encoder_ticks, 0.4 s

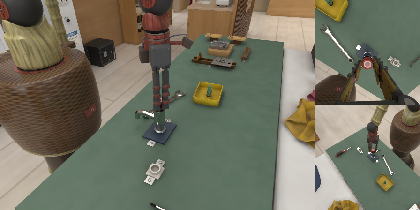R joints 4 6 37 102 0 35 142, 503 -33 952, 0 0 -100, 55 -83 0, 36. Torso joints 260. Camera 695 -523 1302, -31 76 -58, 94 35 -4
2094,2122,2469,3211,2046,2441,3669,36,260

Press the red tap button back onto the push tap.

2093,2123,2474,3214,2042,2428,3672,24,259
